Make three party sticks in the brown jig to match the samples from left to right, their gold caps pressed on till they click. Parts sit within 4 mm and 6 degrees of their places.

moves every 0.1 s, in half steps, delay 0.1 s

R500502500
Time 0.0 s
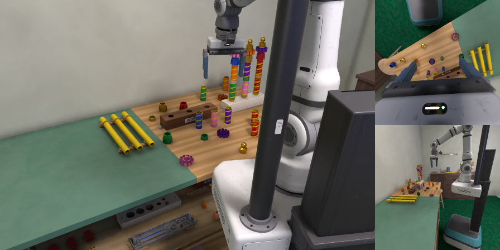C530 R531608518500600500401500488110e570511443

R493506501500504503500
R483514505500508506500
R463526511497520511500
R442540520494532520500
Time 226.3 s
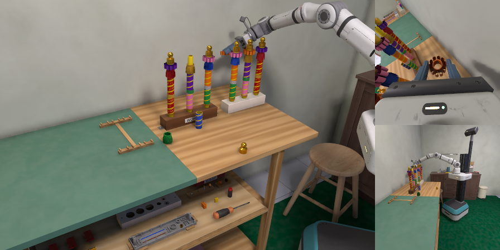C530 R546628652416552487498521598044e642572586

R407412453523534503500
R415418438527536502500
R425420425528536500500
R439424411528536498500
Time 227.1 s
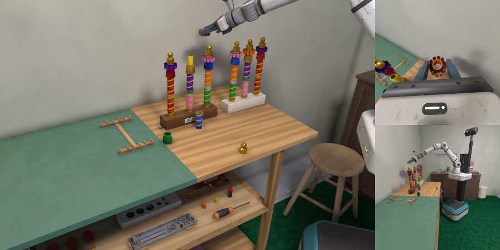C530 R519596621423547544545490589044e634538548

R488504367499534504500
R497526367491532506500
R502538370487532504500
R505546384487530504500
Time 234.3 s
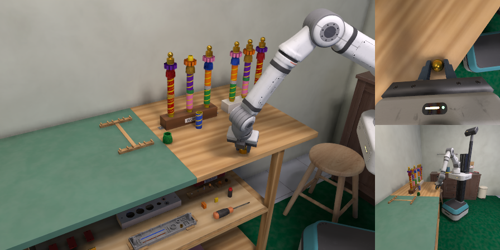C530 R557689528517587547593501464031e601563502

R501502501
hold
hold
hold
R500488500
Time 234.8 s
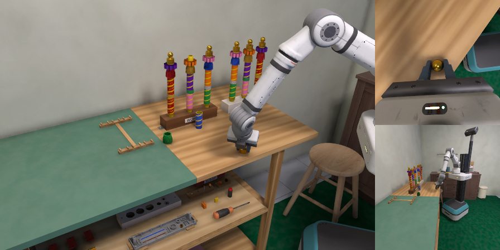C530 R557689528517587547593501464030e601563502

R497470500
R489442508500498500500
R477420519500494500500
R458402537499492501500
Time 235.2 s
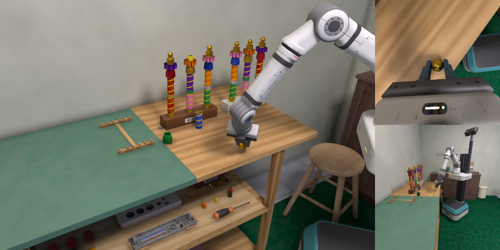C530 R555681529517587547594501465030e603559503

R445396553500490503500
R438394563500486503500
R437396564500484500500
R435396565500482500500
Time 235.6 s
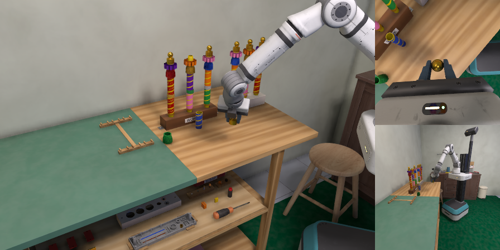C530 R545659540511587548596502473030e609550508

R437398567500478500500
R437398567501474499500
R435396565500472497500
R434396567500470497500
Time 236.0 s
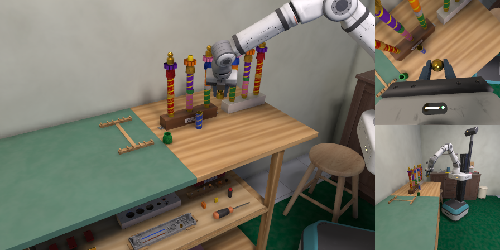C530 R532637554505587549599501489030e612547514

R435398568503468497500
R435402571501464499500
R431410572501460501500
R435428577500460503500
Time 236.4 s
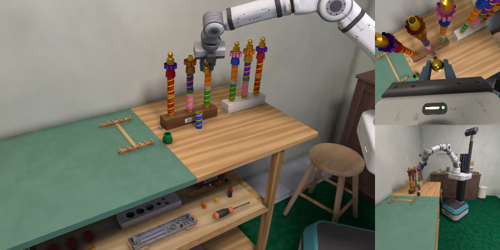C530 R518616568495587549599499513030e611549520

R444450574501466504500
R461478557503478503500
R477500539501490501500
R491506520501496501500
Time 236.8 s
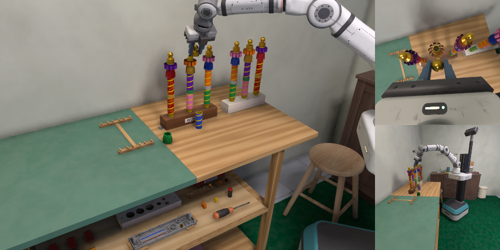C530 R508607581484586548595500532030e608556528

hold
hold
hold
hold
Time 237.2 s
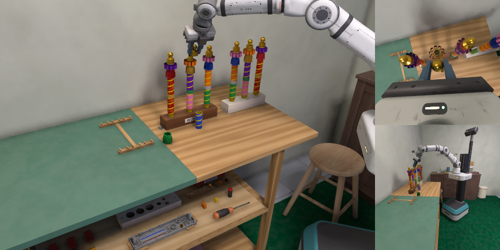C530 R508608583483586548594501533030e607557529

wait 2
R497504508
R494506520
R490510532
R487510541
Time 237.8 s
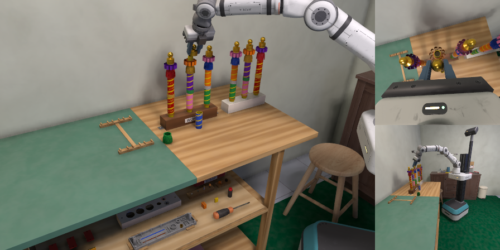C530 R507608585483586548594501533030e606559530

R487508538
R491508528
R496508513
R500512503
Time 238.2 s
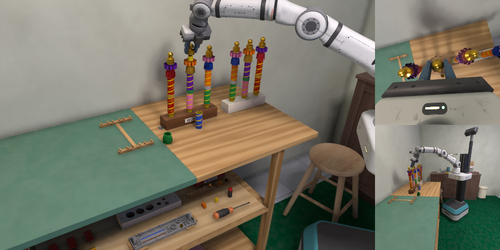C530 R505610592483586547594500533030e602568534

R501516501
R500516500
R500510500
hold
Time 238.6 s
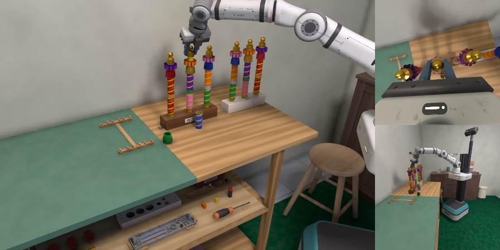C530 R504612592483586548594500533030e602569535

hold
hold
R501506499
R501512499
R500514500
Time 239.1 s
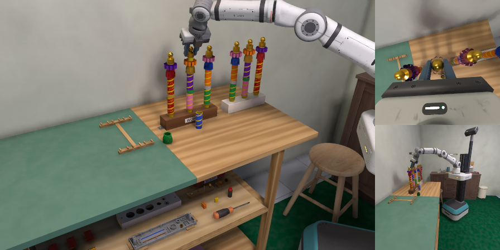C530 R504613592483586548594501533030e602568535

R500514500
R500514500
R503512500
R500512500
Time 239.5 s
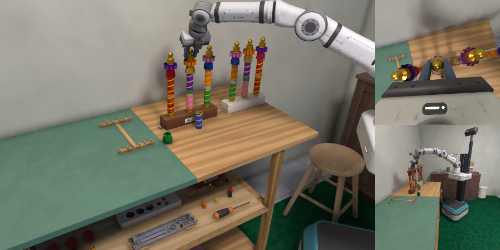C530 R504615592483586548594500533030e602568535

hold
hold
hold
R500506500
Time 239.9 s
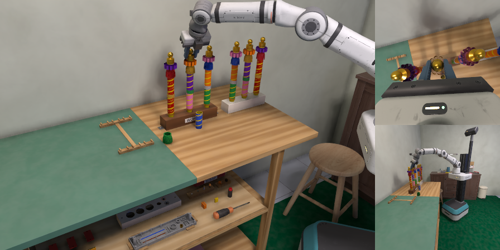C530 R505615592483586548594501533030e603568534

R499500501
R499494501
R501492501
R503492500
hold
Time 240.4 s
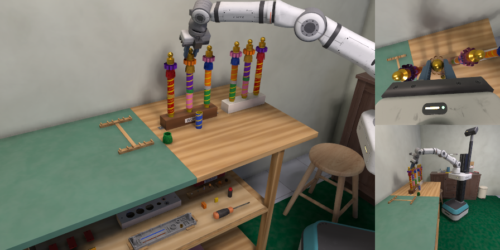C530 R504614592483586548594500533030e602568535

hold
hold
hold
R501506499
R500510500
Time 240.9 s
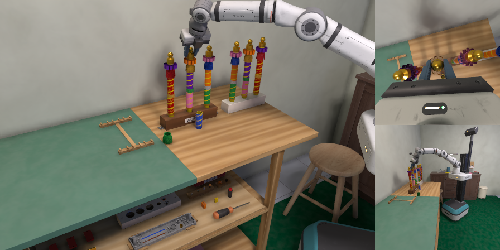C530 R504614592483586548594500533030e602568535

R500510500
R500506500500500500518
R501504499
hold
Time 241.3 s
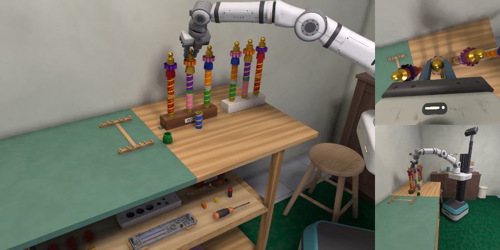C530 R504615592483586548594501533030e602568535

hold
hold
hold
R503498492
R507494479
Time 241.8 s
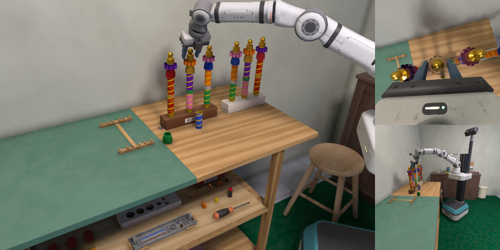C530 R504615592483586548594500533048e602568535

R518482455
R529472433499500499532
R544454413497502500500
R557444403494504500500
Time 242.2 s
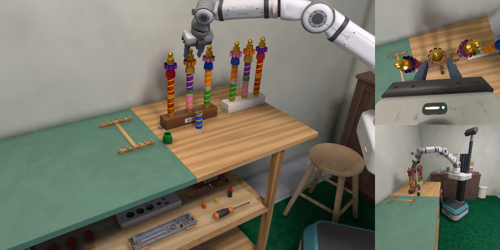C530 R507612584483586547594500533048e606558530

R561442411497502500500
R558450425501498499500
R542466448504498499500
R527480468
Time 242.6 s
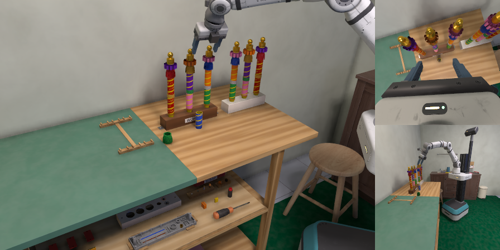C530 R519601566483587547595501532080e619540520

R512494486
hold
R500502500
hold
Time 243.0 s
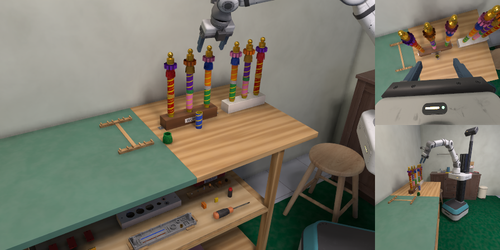C530 R522598562483586548595500533080e623536518

hold
hold
hold
hold
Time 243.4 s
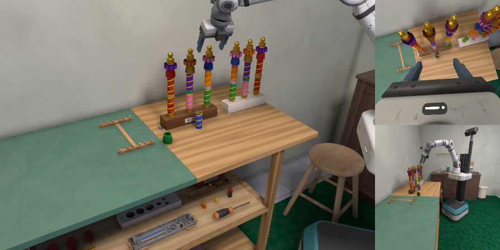C530 R522598562483586548595500533080e623536518

hold
hold
hold
hold
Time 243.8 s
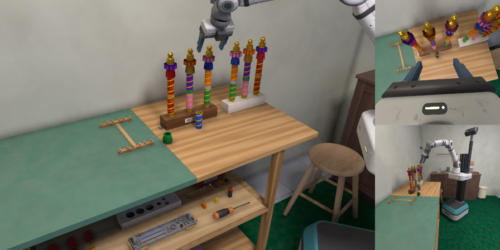C530 R522598562483586548595500533080e623536518

done
